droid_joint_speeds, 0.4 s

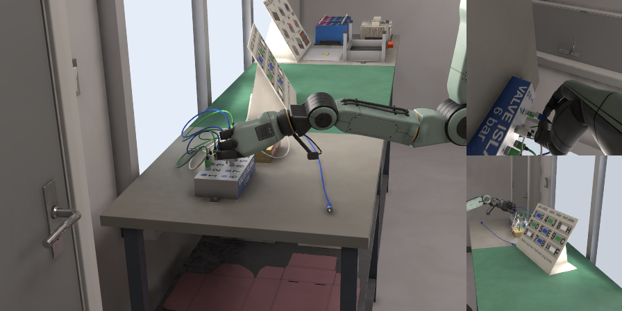R joints -19 1 104 -18 -35 -57, 677 129 101, 79 -47 -40, 51 86 0, 0, tips 24 42 128, 24 68 131, 8 54 75, -14 52 66. Torso joints 733. Base. Camera 274 1637 673, 23 -91 -35, -97 -23 -4

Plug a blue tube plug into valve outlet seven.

[-0.03, -0.02, -0.12, -0.23, 0.14, 0.12, 1.00, 0.000, 0.000, 0.000, 0.000, 0.000, 0.000, 0.000, 0.000, 0.000, 0.000, 0.000, 0.000, 0.000, 0.000, 0.000, 0.000]
